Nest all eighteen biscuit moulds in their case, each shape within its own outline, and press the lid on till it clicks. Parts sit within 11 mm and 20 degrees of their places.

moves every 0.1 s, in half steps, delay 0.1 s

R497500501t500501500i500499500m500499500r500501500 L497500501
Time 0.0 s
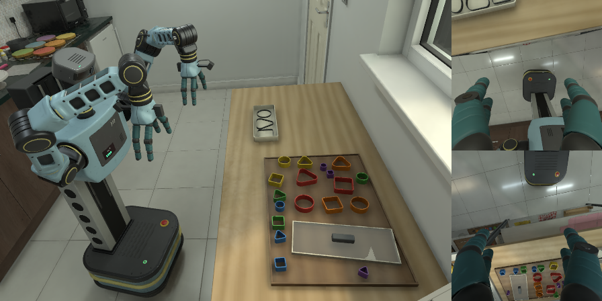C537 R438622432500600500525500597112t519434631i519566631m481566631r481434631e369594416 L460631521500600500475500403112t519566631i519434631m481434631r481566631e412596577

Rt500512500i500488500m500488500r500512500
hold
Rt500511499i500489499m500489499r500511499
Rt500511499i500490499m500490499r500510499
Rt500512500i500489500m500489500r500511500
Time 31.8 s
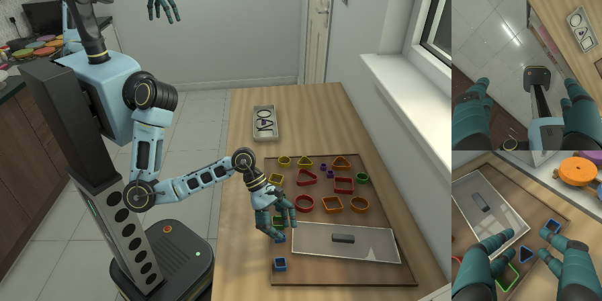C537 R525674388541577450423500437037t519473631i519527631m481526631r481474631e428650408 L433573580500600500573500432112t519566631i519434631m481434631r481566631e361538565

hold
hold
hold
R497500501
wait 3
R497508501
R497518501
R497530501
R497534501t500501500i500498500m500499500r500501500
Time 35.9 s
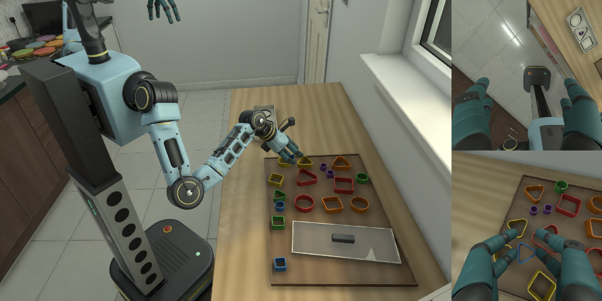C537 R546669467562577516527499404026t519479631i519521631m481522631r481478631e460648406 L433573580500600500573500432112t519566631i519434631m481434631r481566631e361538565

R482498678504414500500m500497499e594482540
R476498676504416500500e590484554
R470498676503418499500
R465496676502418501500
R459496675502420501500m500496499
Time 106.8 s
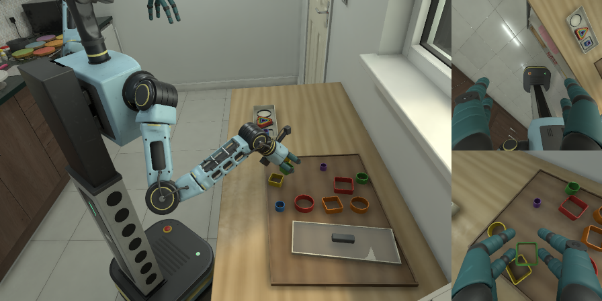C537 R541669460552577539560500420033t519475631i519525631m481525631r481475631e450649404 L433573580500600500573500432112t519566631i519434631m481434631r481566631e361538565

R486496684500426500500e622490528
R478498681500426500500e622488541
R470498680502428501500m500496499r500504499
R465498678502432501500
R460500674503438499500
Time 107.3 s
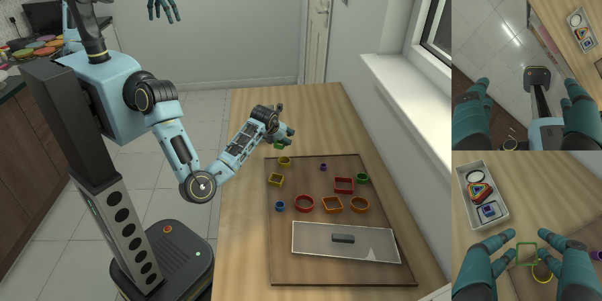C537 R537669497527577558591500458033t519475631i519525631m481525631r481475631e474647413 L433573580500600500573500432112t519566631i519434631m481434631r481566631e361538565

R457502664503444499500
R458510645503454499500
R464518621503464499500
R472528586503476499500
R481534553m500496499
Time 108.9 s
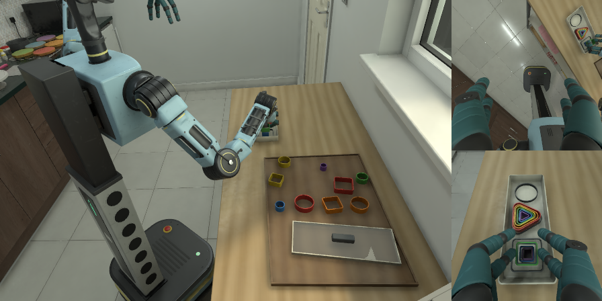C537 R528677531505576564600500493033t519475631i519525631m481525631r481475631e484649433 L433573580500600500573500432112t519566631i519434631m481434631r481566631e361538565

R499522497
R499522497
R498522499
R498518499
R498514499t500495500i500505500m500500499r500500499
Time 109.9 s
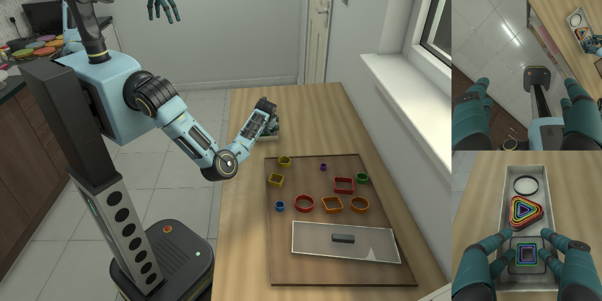C537 R528683531505576564600500493043t519470631i519529631m481527630r481473630e482650433 L433573580500600500573500432112t519566631i519434631m481434631r481566631e361538565

Rm500502501r500498501
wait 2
R498480499
R498460495
R499438471500502500500
R500430442500506500500
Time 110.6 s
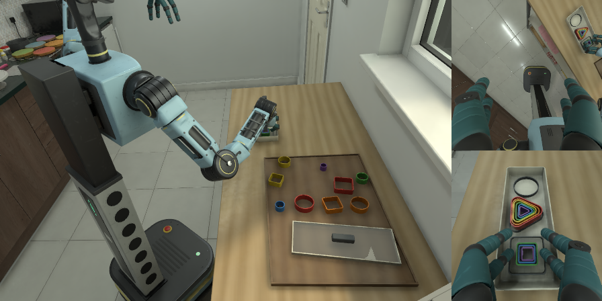C537 R528679531505576564600500493043t519470631i519529631m481530631r481470631e483649432 L433573580500600500573500432112t519566631i519434631m481434631r481566631e361538565

R500444394500512500500
R500462356500518500500t500495500i500506500m500505500r500495500
R499482327500522500500
R500492314500526500500e408480376
R499496310497528501500t500498500i500502500
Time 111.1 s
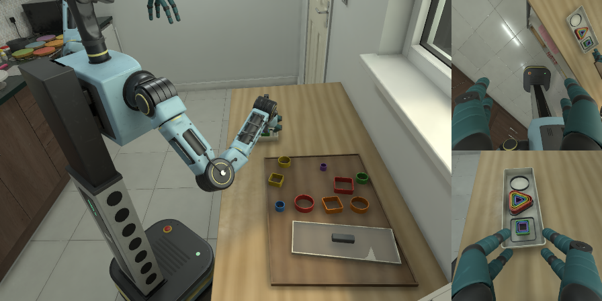C537 R528671507512576564598500483051t519466631i519534631m481533631r481467631e474646410 L433573580500600500573500432112t519566631i519434631m481434631r481566631e361538565

R501498311497530501500
R502500313497528501500r500499500
R502502320497526501500
R502506337496522500500
R499510359496518498500
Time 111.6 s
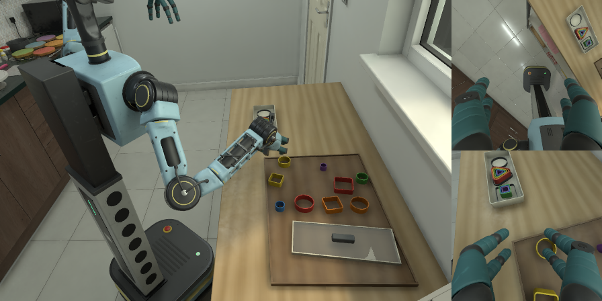C537 R529670475522576562594501466053t519465631i519535631m481534631r481465631e456643398 L433573580500600500573500432112t519566631i519434631m481434631r481566631e361538565

R500516394498514499500
R498520426
R498518456
R498512478
hold
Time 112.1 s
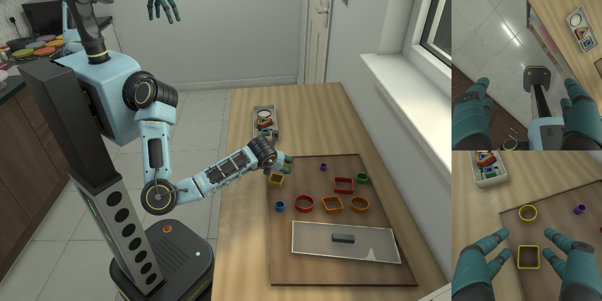C537 R530674455527576559591500458053t519465631i519535631m481534631r481465631e444641395 L433573580500600500573500432112t519566631i519434631m481434631r481566631e361538565

hold
hold
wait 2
R498508499498502499500
R498518499497502501500
R498530499
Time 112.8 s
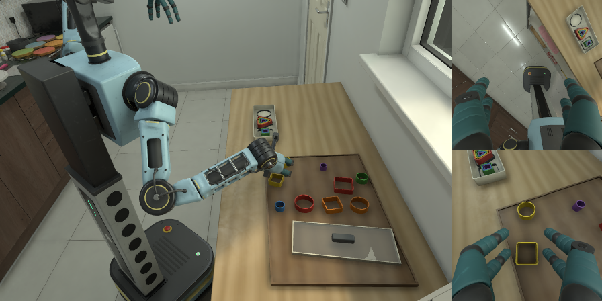C537 R530674454527576559591500458053t519465631i519535631m481534631r481465631e444641394 L433573580500600500573500432112t519566631i519434631m481434631r481566631e361538565

R498534499t500501500i500499500m500499500r500501500
R498532499t500509499i500487498m500487498r500513498
R498526499t500504500i500496500m500497500r500503500
R498516499t500513498i500481496m500481496r500519496
Rt500498501i500503501m500503501r500497501
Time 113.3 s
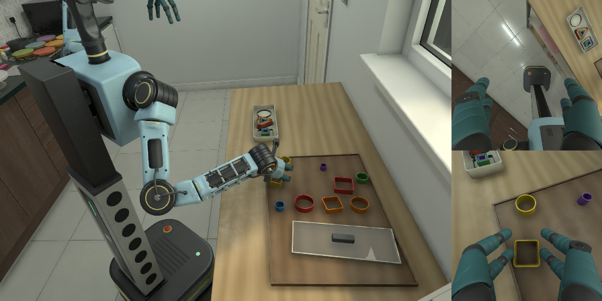C537 R530680454527577558590500457041t519471631i519528631m481528630r481471630e443642396 L433573580500600500573500432112t519566631i519434631m481434631r481566631e361538565

Ri500505501m500504501
Rt500497501i500506501m500501501r500499501
Ri500502500
Rm500498500r500502500
hold
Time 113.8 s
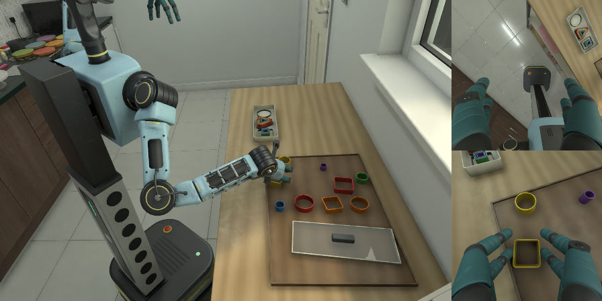C537 R530682454527577558590500457041t519472631i519528631m481530631r481470631e443642396 L433573580500600500573500432112t519566631i519434631m481434631r481566631e361538565

hold
hold
R498496499m500498500r500502500
R498484499
R498466504m500498499
R497444518500498500500m500498499r500502499
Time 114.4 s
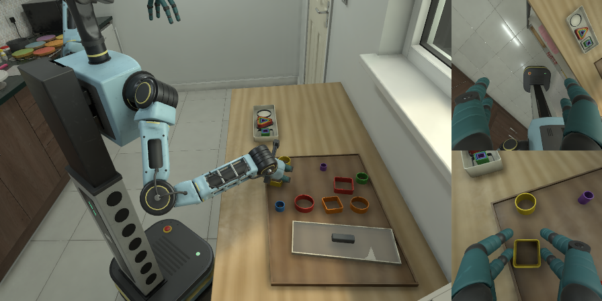C537 R530681454527577558590500457041t519472631i519528631m481530632r481470631e443642396 L433573580500600500573500432112t519566631i519434631m481434631r481566631e361538565

R497430540500496500500
R498436579501490498500m500498500r500503499
R496452617500486500500m500497500
R496472647500480500500
R495484662500476500500
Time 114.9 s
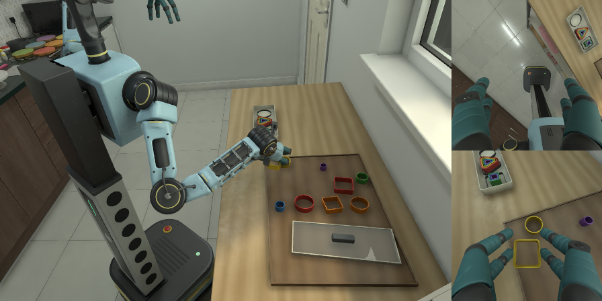C537 R530670467524577559592500462040t519472631i519528631m481529631r481471631e450642395 L433573580500600500573500432112t519566631i519434631m481434631r481566631e361538565

R494492668503472499500
R494494670503472499500r500503500
R494496670503470499500
R494496668503472499500m500497499
R495500662501474498500
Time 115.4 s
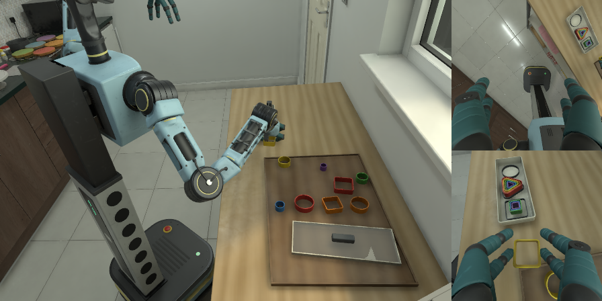C537 R529669503512577563598500481040t519472631i519528631m481529631r481471631e477644410 L433573580500600500573500432112t519566631i519434631m481434631r481566631e361538565

R495504651501478498500m500496499
R494514631501482498500
R493522607503486499500r500504500
R494530573
R495534543503494499500
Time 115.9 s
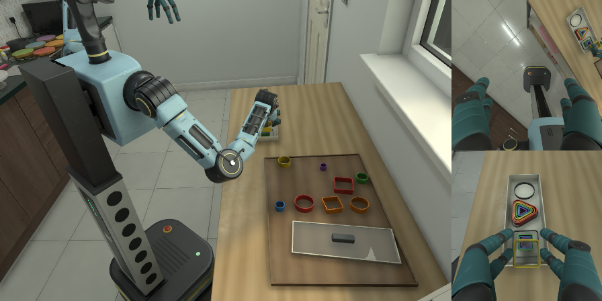C537 R528672528504577564600500493040t519472631i519528631m481529631r481471631e486646428 L433573580500600500573500432112t519566631i519434631m481434631r481566631e361538564

R496526520r500504499
R497518507m500496500
hold
hold
Rr500504499
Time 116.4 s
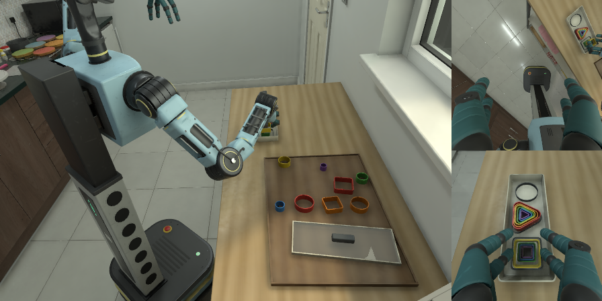C537 R528676530504577564600500494040t519472631i519528631m481529631r481471631e486647431 L433573580500600500573500432112t519566631i519434631m481434631r481566631e361538565

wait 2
R497500501
R498502504500502500500
R498508504
R499512502m500495499
R498516499
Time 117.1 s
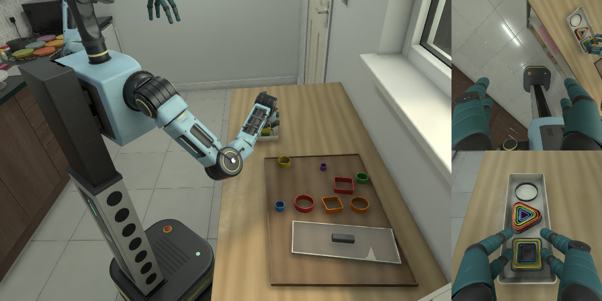C537 R528677531504577564600500493040t519472631i519528631m481529631r481471631e486647431 L433573580500600500573500432112t519566631i519434631m481434631r481566631e361538565

R498520499
R498520499
R498520499
R498518499
R498514499t500495499i500505500m500500499r500499499
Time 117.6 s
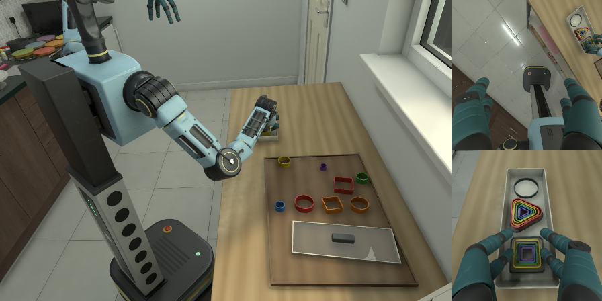C537 R528681531504577564600500493040t519472631i519528631m481529631r481471631e485648431 L433573580500600500573500432112t519566631i519434631m481434631r481566631e361538565

Rt500495499m500501499
Rt500496500m500502500r500498500
Rm500502500r500498500
R496500498m500503500r500497500
Rm500503500r500498500
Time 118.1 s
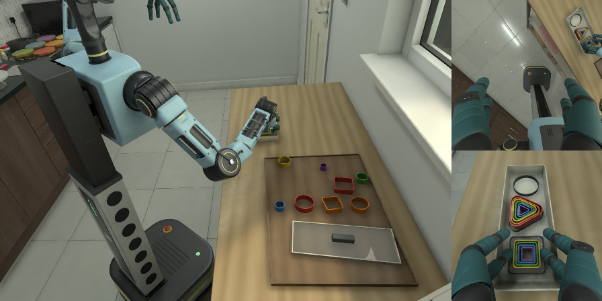C537 R528682531504577564600500493050t519467631i519533631m481531631r481468631e484648431 L433573580500600500573500432112t519566631i519434631m481434631r481566631e361538565

hold
hold
R498480499
R500460494
R509440473500506500500
R520434446500514500500
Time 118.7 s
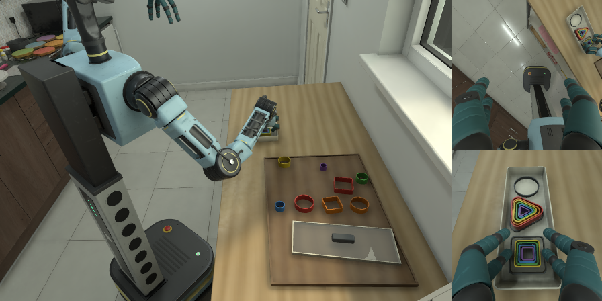C537 R528679531504577564600500493050t519467631i519533631m481533631r481467631e485647430 L433573580500600500573500432112t519566631i519434631m481434631r481566631e361538565

R535446402500528500500
R548462366500540500500t500494500i500506500m500506500r500494500
R558480342500552500500
R562490331500560500500
R564496327498566499500
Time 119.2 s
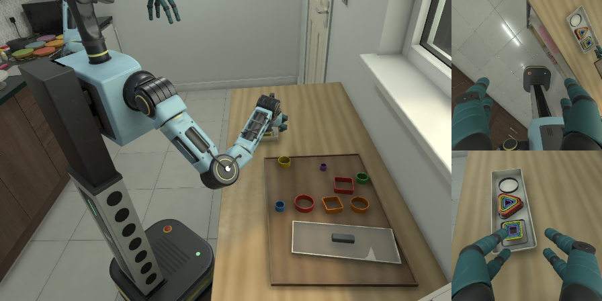C537 R536671509519576562596501471059t519462631i519537631m481537631r481463631e480644413 L433573580500600500573500432112t519566631i519434631m481434631r481566631e361538565

R564498325498570499500
R564498325498574499500
R563500323498578499500
R564500321498578499500
R564500321496578498500
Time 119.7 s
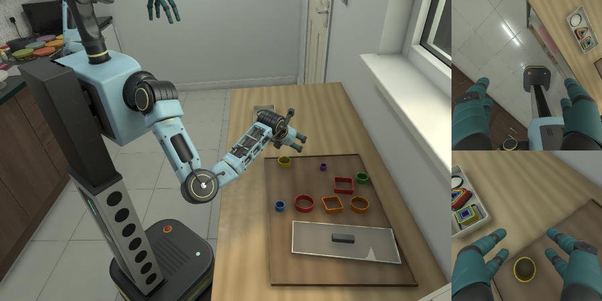C537 R548670479542576549575501434062t519461631i519539631m481539631r481462631e468644404 L433573580500600500573500432112t519566631i519434631m481434631r481566631e361538565

R564500321496576498500
R561500322498574499500
R560502326498568499500e487502499
R557502333498562499500
R549504352498550499500
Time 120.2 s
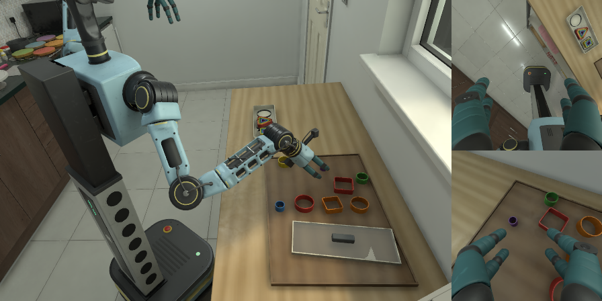C537 R562670445560576524536501407062t519461631i519539631m481539631r481462631e460646403 L433573580500600500573500432112t519566631i519434631m481434631r481566631e361538565

R541508372498540499500
R530514404498528499500
R521518433498520499500
R511516461
R504512480
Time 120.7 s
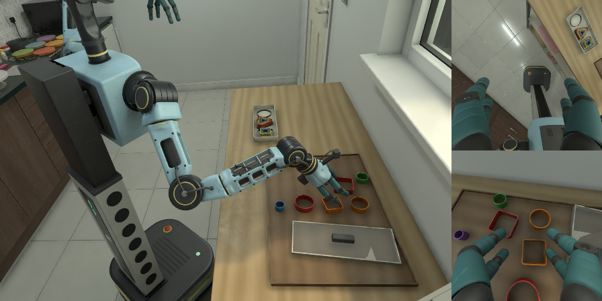C537 R571673420564577507510501400062t519461631i519539631m481539631r481462631e462646403 L433573580500600500573500432112t519566631i519434631m481434631r481566631e361538565

hold
hold
hold
hold
R498508499
R499518497500502500500
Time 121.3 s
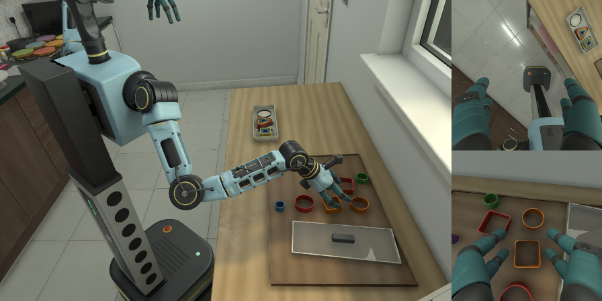C537 R571674419564576505508500400062t519461631i519539631m481539631r481462631e462646403 L433573580500600500573500432112t519566631i519434631m481434631r481566631e361538565

R499528497
R499534497t500504500i500496500m500496500r500503500e497504501
R496532498t500509499i500486499m500486499r500514499
R496524498t500503500i500497500m500497500r500503500
R496514500t500511499i500484498m500484498r500516498
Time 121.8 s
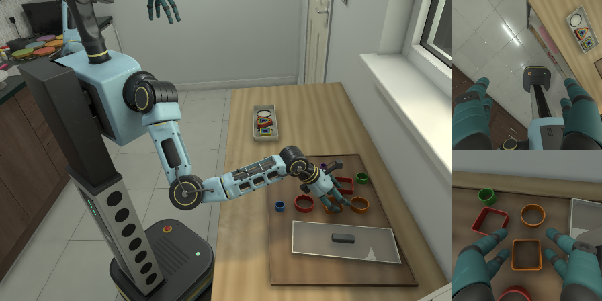C537 R571680418564577505507500400049t519467631i519532631m481532631r481468630e461647404 L433573580500600500573500432112t519566631i519434631m481434631r481566631e361538565

Rt500498501i500504501m500504501r500496501
R498506499
Rt500497501i500505501m500501501r500498501
Rm500499500r500501500
Rt500501500m500498500r500502500
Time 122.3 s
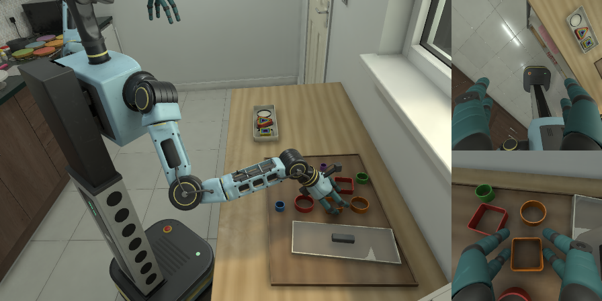C537 R571682418564577505507500400050t519467632i519533631m481534631r481465631e461647404 L433573580500600500573500432112t519566631i519434631m481434631r481566631e361538565

hold
hold
hold
Rm500498500r500502500
hold
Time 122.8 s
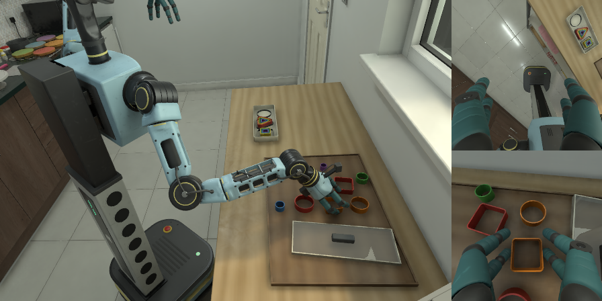C537 R571682418564577505507500400049t519467632i519532631m481534631r481466631e461647404 L433573580500600500573500432112t519566631i519434631m481434631r481566631e361538565

hold
R497482501m500498499
R497462503
R491440518498496499500r500502499
R483428541498490499500m500498499r500503499
R468436578500478500500m500497500e501492492
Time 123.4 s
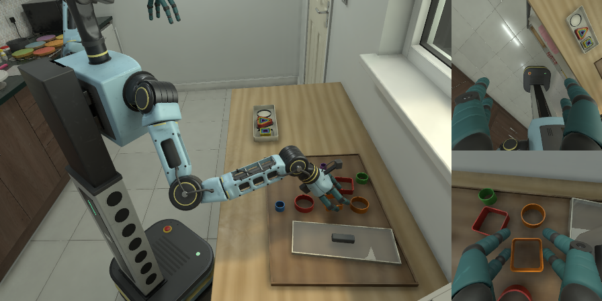C537 R571676420564577505508500400049t519467632i519532631m481533631r481467631e461646403 L433573580500600500573500432112t519566631i519434631m481434631r481566631e361538565

R456452614500466500500e498494495
R445472640502454501500e495496496
R441486655502446501500e501498498
R439494661502440501500r500503500e506498500
R438498665502434501500e517496500
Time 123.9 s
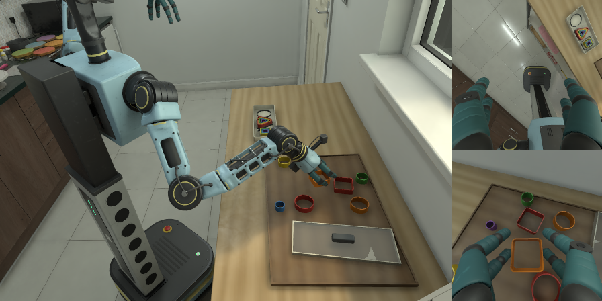C537 R563669440562577518529499404049t519467632i519532631m481533631r481467631e461645402 L433573580500600500573500432112t519566631i519434631m481434631r481566631e361538565

R436498664502430501500e527494502
R433498665502428501500e538492507
R434498663502428501500m500496500e551490512
R434500663502426501500
R434500663502426501500
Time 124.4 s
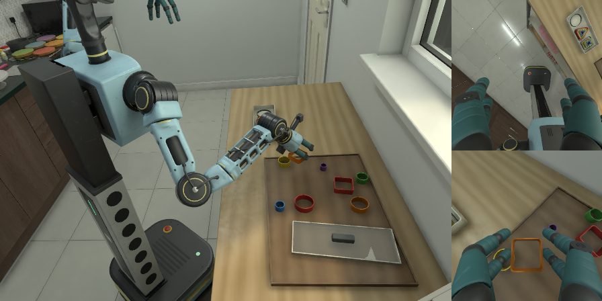C537 R550669475546577545571499429049t519467632i519532631m481533631r481467631e468644404 L433573580500600500573500432112t519566631i519434631m481434631r481566631e361538565

R434498663502428501500r500504500
R434498663502430501500
R435498661502434501500
R437500656502440501500
R439504646502448501500
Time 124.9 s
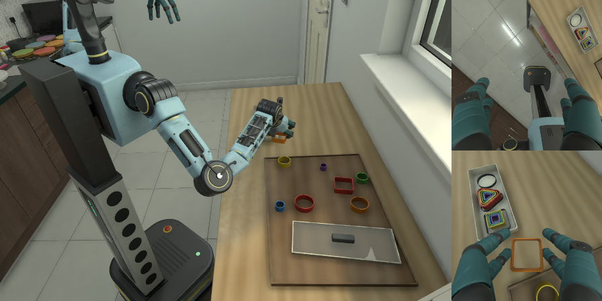C537 R537669507520577560595500468049t519467632i519532631m481533631r481467631e483643416 L433573580500600500573500432112t519566631i519434631m481434631r481566631e361538564

R446514627502458501500
R455522605503468499500m500496499
R469530572503478499500
R480534544
R489528521r500505499
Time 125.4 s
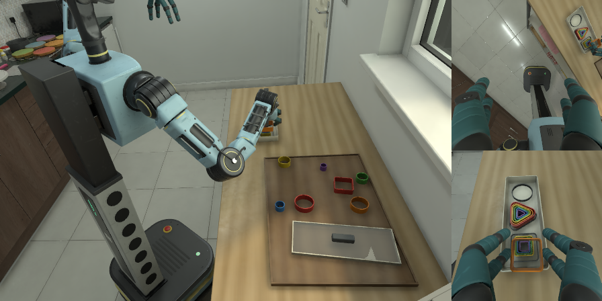C537 R528673529505577564600500492049t519467632i519532631m481532631r481467631e487646429 L433573580500600500573500432112t519566631i519434631m481434631r481566631e361538564

hold
R497508503
hold
hold
hold
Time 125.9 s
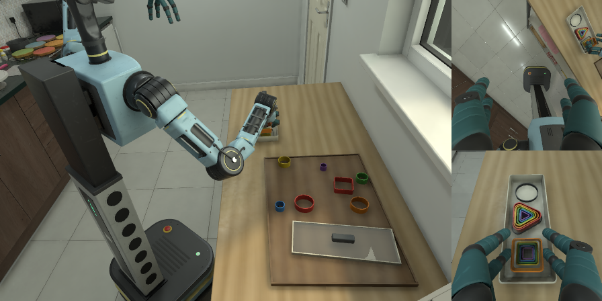C537 R527676531504576564600500494049t519467632i519532631m481533631r481468631e487646430 L433573580500600500573500432112t519566631i519434631m481434631r481566631e361538564

hold
R500500500m500495500
R501502503r500504500
R501508503
R499514502
R498518499500498500500
R497522497
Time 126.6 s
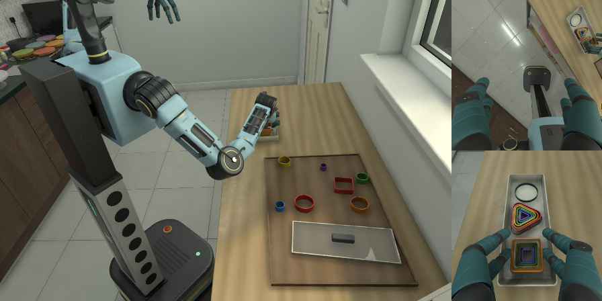C537 R528677531504576564600500494049t519467632i519532631m481532631r481467631e487647431 L433573580500600500573500432112t519566631i519434631m481434631r481566631e361538564

R497522497m500495499
R499522497r500505499
R498518499
R498516499t500497499i500504499m500500499r500501499
Ri500504500
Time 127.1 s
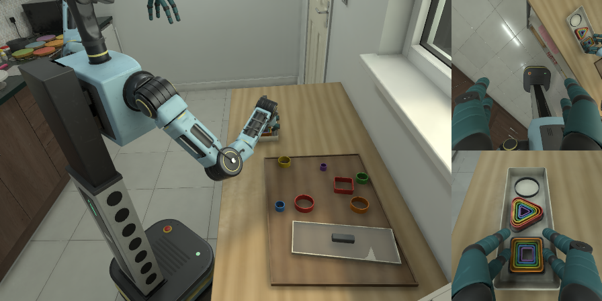C537 R528682531503576564600500494049t519467632i519532631m481532631r481467631e485647431 L433573580500600500573500432112t519566631i519434631m481434631r481566631e361538564

Rt500497500m500501500r500500499
Ri500502500r500499500
Rm500501500
Rm500501500r500498501
Rm500502500
Rr500498500
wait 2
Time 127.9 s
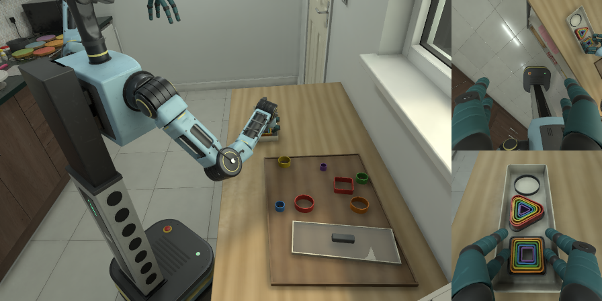C537 R528683531504576564600500494057t519464631i519536631m481535631r481465631e485648431 L433573580500600500573500432112t519566631i519434631m481434631r481566631e361538564

R498480499
R500460496500502500500
R511438479500508500500
R528430453498518499500
R552442415497536501500
R571460384496554500500t500494500i500506500m500506500r500494500
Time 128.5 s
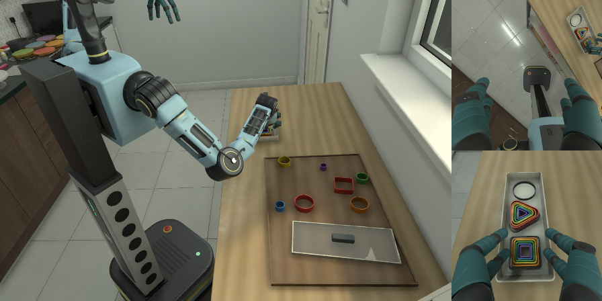C537 R530674527507577564599500489057t519464631i519536631m481536631r481464631e487645426 L433573580500600500573500432112t519566631i519434631m481434631r481566631e361538564

R585480364495568502500m500507500
R590490357495578502500
R590496357495582502500r500497500
R587498360495586502500
R583500363493586501500
